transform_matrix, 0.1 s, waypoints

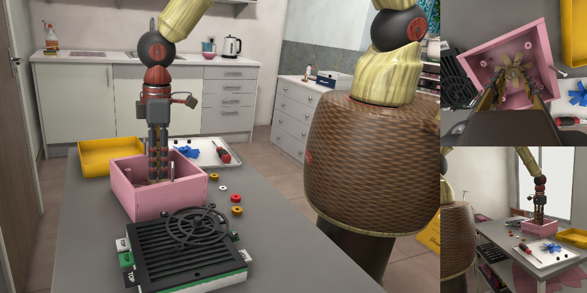R 627 148 89, 0 1 -100, 24 -97 -1, 39. Camera 510 848 434, -4 -93 -37, -100 2 7
matrix: 0.972 0.237 -0.002 0.627 0.237 -0.972 0.007 0.148 0.000 -0.008 -1.000 0.089; gripper: 0.039

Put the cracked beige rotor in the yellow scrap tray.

matrix: 0.972 0.237 -0.001 0.627 0.237 -0.972 0.007 0.148 0.001 -0.007 -1.000 0.065
